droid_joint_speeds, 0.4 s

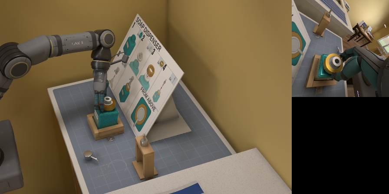R joints 2 35 20 71 -36 104 139, 489 -4 113, 0 0 -100, -52 -86 0, 43, tips 10 10 104, 20 69 105, 5 63 104. Torso joints 446. Base. Camera 229 -1149 1069, 27 73 -63, 94 -35 -1

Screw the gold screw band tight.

[0.00, 0.00, 0.00, 0.00, 0.00, 0.00, 0.00, 0.59, -0.010, -0.019, 0.003, 0.001, 0.011, 0.001, 0.003, 0.006, 0.000, 0.000, 0.000, 0.000, 0.000]
